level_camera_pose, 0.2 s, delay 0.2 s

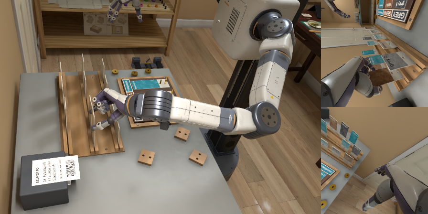R -47 539 1086, 0 100 0, -95 0 -30, 96, tips 15 -12 123, 21 106 124, 4 106 125, -13 107 122, -28 104 102. L -89 619 597, -74 64 -21, 28 0 -96, 32, tips 15 -15 124, 15 -80 125, 6 -44 67, -10 -41 60, -22 -40 54. Camera 731, 11 67 74, 99 -17 0
R488635521500600500405500470096t500500500i500500500m500500500r500500500l500500500 L478655399426564479528500404032t500500500i500500500m500500500r500500500l500500500

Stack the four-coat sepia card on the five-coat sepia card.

L479643401434573482528501404017t500494499i500506499m500499499r500499499l501500501
